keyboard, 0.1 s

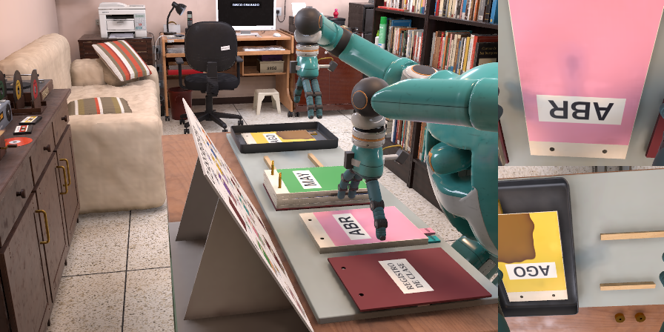R 156 348 1419, 1 100 1, 18 0 -98, 126, tips 0 -91 135, 12 90 136, -12 91 136. L 220 441 931, 0 100 1, 17 1 -99, 126, tips 0 92 135, 12 -90 136, -12 -91 136. Base. Camera 488, 0 34 94, 100 0 0

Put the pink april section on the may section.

L> f3
